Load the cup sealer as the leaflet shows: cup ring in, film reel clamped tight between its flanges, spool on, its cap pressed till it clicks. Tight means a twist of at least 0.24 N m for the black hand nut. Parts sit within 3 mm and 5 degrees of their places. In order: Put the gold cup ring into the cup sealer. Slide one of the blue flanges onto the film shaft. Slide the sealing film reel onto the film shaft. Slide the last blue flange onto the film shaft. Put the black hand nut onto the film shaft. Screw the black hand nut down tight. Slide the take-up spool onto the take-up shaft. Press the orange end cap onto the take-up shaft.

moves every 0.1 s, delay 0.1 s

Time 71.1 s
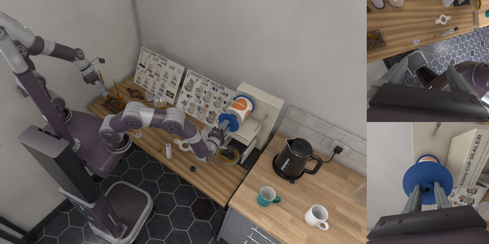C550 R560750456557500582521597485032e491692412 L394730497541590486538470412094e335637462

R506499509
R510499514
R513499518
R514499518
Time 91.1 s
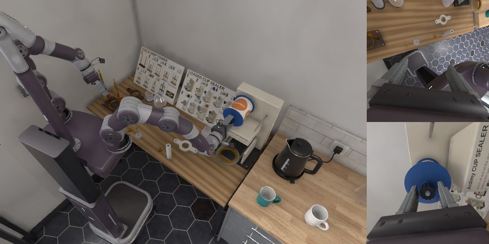C550 R566750463562500578520597484048e485697418 L394730497540590486538470412094e335637462

R498499500467499457500
R499499500467500457500
R499499500470500462500
R498499500482500477500
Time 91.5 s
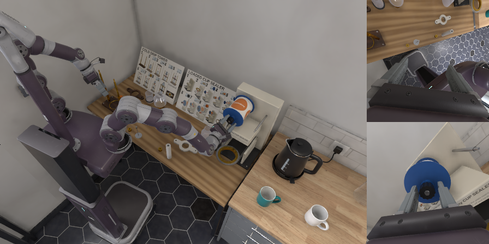C550 R566750463562500578568549446048e482700418 L394730497540590486538470412094e336637462

R498499500493500492500
hold
R499499500500500500472
hold
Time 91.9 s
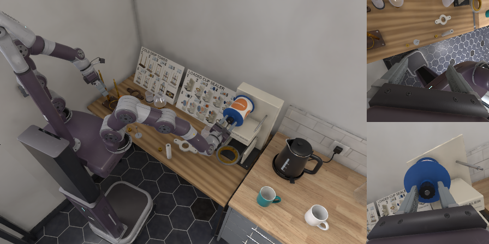C550 R565750463562500578576524439048e481700419 L394730497540590486538470412094e336637462

hold
hold
R500499499503500504500
R500499499515500519500
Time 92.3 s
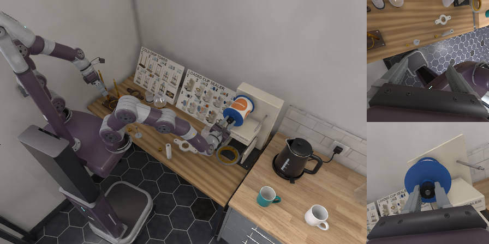C550 R565750463562500578576524440034e481700418 L394730498541590486538470412094e335637462

R500499499527501534500
R500499499532501540500
R500499499533501542500
R500499498532501542500
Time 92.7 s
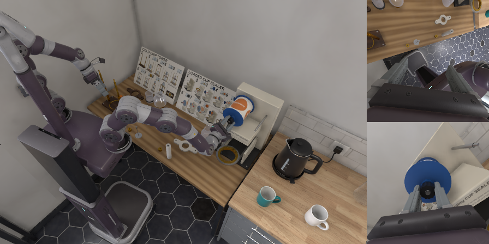C550 R565750463562500578557569455034e483699418 L394730498541590486538470412094e335637462

R500499498533501542500
R500499498533501542500
R500499498532501542500
R500499498532501542500
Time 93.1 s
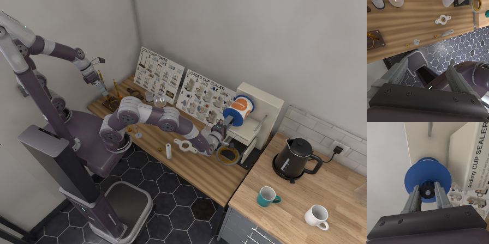C550 R565750463562500579495600504034e486697418 L394730498541590486538470412094e335637462

R500499498533501542500
R500499498532501542500
R500499498532500542500
R500499498532500542500
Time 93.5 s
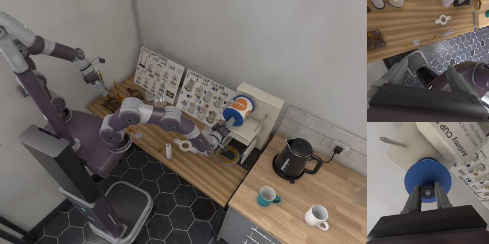C550 R565750463562500578447574542034e487696418 L394730498541590486538470412094e335637462

R500499498532500542500
R500499498533500543500
R500499498533500543500
R500499498532500542500
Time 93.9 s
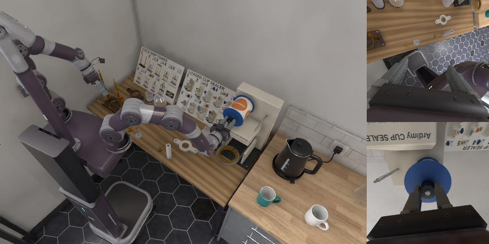C550 R565750463562500578422505562034e489694418 L394730498541590486538470412094e335637462

R500499498532500542500
R500499498533500542500
R500499498533500542500
R499499498533500542500
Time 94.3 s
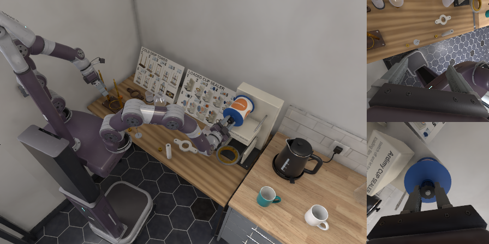C550 R565750463562500578441434547034e491693418 L394730498541590486538470412094e335637462

R499499498533500542500
R499499498533500542500
R499499498533500542500
R499499498533500541500
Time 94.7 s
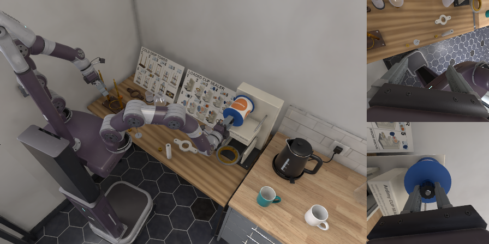C550 R565750463562500578502400498034e492692418 L394730498541590486538470412094e335637462

R499498498533500542500
R499498498533500542500
R499498498530500538500
R499498498518500523500
